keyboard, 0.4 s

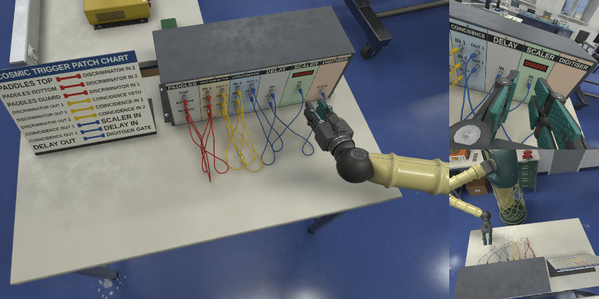R 284 759 502, -21 34 92, 98 0 22, 27. Camera 989, 2 90 44, 100 -2 0

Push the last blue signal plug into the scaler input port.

> a3 r29 s65 z36
